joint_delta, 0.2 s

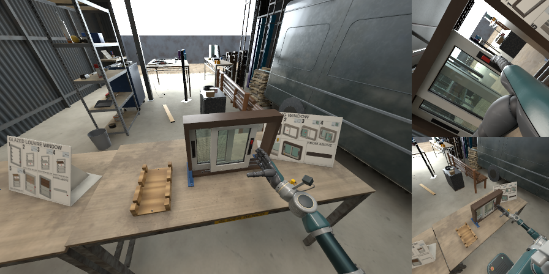R joints -13 40 11 108 120 -18 16, 531 -268 197, 51 86 9, 86 -51 0, 96, tips 16 -27 117, 27 143 96, 4 153 102, -17 145 98, -39 123 85. Torso joints 651. Base. Head -8 35. Camera 138 -17 629, 81 -11 -57, -14 -99 0

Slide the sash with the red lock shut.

R501440450528470528476499t500498499i500500500m500500500r500500500l500499501 B500500500 E500500
